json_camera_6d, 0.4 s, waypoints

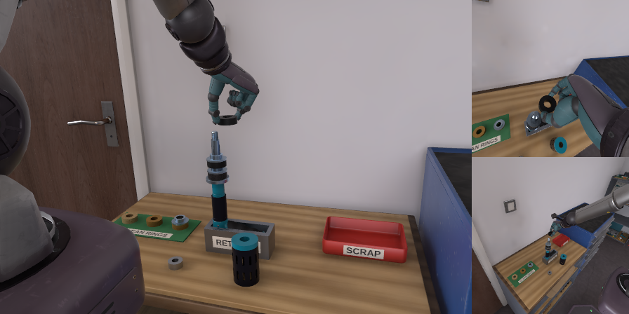R -17 -85 774, -16 80 58, 84 -20 50, 22, tips 15 21 124, 15 72 125, 7 45 63, -10 42 56, -22 41 51. Base. Camera 466, -5 -95 -30
{"arm": {"position": [-0.017, -0.085, 0.774], "rotation": [-0.519, -0.567, 0.640, 0.841, -0.202, 0.503], "gripper": 0.022, "thumb": [0.015, 0.021, 0.124], "index": [0.015, 0.072, 0.125], "middle": [0.007, 0.045, 0.063], "ring": [-0.010, 0.042, 0.056], "little": [-0.022, 0.041, 0.051]}, "base": [0.000, 0.000, 0.000]}

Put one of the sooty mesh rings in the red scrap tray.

{"arm": {"position": [0.126, -0.021, 0.784], "rotation": [-0.587, -0.550, 0.594, 0.789, -0.223, 0.573], "gripper": 0.007, "thumb": [0.015, 0.032, 0.122], "index": [0.016, 0.061, 0.123], "middle": [0.007, 0.045, 0.063], "ring": [-0.011, 0.042, 0.057], "little": [-0.022, 0.041, 0.051]}, "base": [0.000, 0.000, 0.000]}
